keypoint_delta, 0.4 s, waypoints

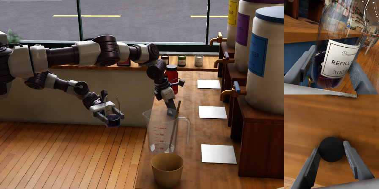R 124 709 1429, 33 94 10, 30 0 -96, 53. L -133 722 1396, 56 0 -83, -83 0 -56, 67. Camera 719, -1 40 92, 100 2 0

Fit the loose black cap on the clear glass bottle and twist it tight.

R493472498501500493498500512 L500500500508499506492499495
